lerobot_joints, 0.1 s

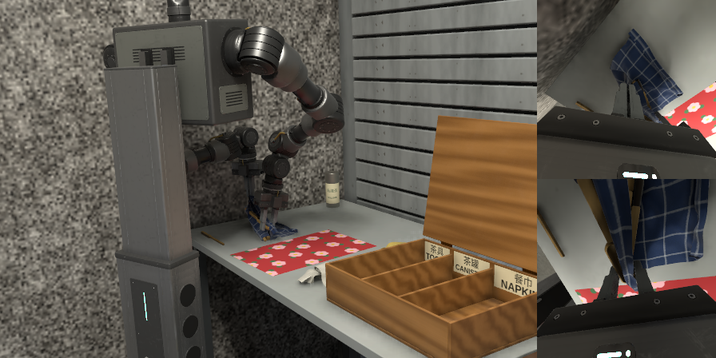R joints 60 4 -110 77 -57 -14 94, 381 -14 43, -15 14 -98, 90 -39 -19, 27. L joints 13 -3 -19 94 2 -105 27, 479 125 124, 4 -1 -100, 17 -99 1, 2. Torso joints 944. Base. Camera -1255 -1229 639, 79 58 -21, 58 -81 -6
{"right_j1.pos": 59.9, "right_j2.pos": 4.2, "right_j3.pos": -109.7, "right_j4.pos": 77.2, "right_j5.pos": -56.9, "right_j6.pos": -14.1, "right_j7.pos": 94.4, "right_grip.pos": 25, "left_j1.pos": 12.9, "left_j2.pos": -3.4, "left_j3.pos": -19.4, "left_j4.pos": 94.3, "left_j5.pos": 2.3, "left_j6.pos": -105.2, "left_j7.pos": 27.4, "left_grip.pos": 2, "t1.pos": 944.2, "forward.pos": 0.0, "left.pos": 0.0, "turn_left.pos": 0.0}

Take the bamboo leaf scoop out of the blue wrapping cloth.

{"right_j1.pos": 59.4, "right_j2.pos": 5.0, "right_j3.pos": -109.7, "right_j4.pos": 78.5, "right_j5.pos": -56.1, "right_j6.pos": -16.0, "right_j7.pos": 95.3, "right_grip.pos": 0, "left_j1.pos": 12.8, "left_j2.pos": -3.2, "left_j3.pos": -19.2, "left_j4.pos": 93.5, "left_j5.pos": 2.2, "left_j6.pos": -104.2, "left_j7.pos": 27.1, "left_grip.pos": 0, "t1.pos": 944.2, "forward.pos": -0.1, "left.pos": 0.0, "turn_left.pos": 0.0}
